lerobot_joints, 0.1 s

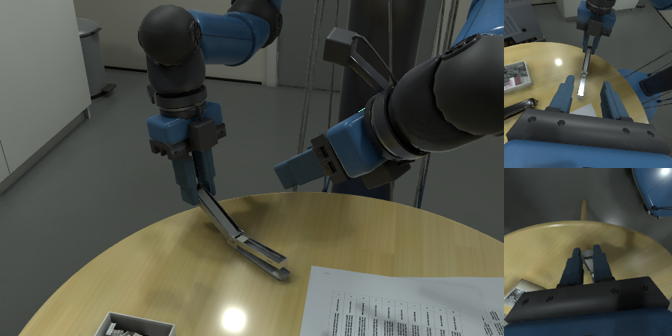R joints 6 10 100 9 -106 -61, 511 -226 53, 9 14 -99, -85 53 0, 21. L joints -12 51 42 48 -106 81, 606 -61 183, -38 -65 -66, -87 50 1, 46. Torso joints 623. Camera 1100 6 499, -81 -21 -54, -25 97 0
{"right_j1.pos": 5.8, "right_j2.pos": 10.4, "right_j3.pos": 100.0, "right_j4.pos": 9.0, "right_j5.pos": -105.7, "right_j6.pos": -61.2, "right_grip.pos": 22, "left_j1.pos": -12.1, "left_j2.pos": 51.1, "left_j3.pos": 42.2, "left_j4.pos": 48.3, "left_j5.pos": -105.8, "left_j6.pos": 80.9, "left_grip.pos": 49, "t1.pos": 623.4}

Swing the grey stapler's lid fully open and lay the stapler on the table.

{"right_j1.pos": 5.7, "right_j2.pos": 10.3, "right_j3.pos": 100.0, "right_j4.pos": 8.9, "right_j5.pos": -105.7, "right_j6.pos": -61.1, "right_grip.pos": 48, "left_j1.pos": -12.1, "left_j2.pos": 51.1, "left_j3.pos": 42.2, "left_j4.pos": 48.3, "left_j5.pos": -105.8, "left_j6.pos": 80.9, "left_grip.pos": 49, "t1.pos": 623.4}
